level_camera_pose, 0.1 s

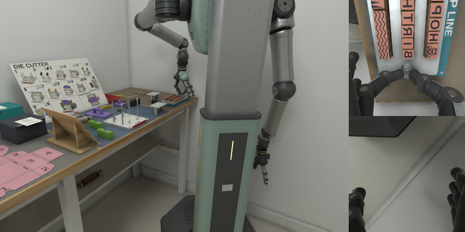R 530 774 1127, 5 100 1, -22 0 98, 126, tips 0 -75 145, 23 74 147, 0 74 147, -23 74 147. L 53 343 1417, -1 100 0, -83 -1 56, 7, tips 0 12 143, 23 -79 145, 0 -12 144, -23 -81 144. Base. Camera 1207, 1 34 94, 100 -2 0
R632693532505600501478500598126t500500500i500500500m500500500r500500500 L513586604499600500417499556007t500500500i500500500m500500500r500500500 B500500500

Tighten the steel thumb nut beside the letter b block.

L513586604499600500418499557000t500486494m500523488r500502501
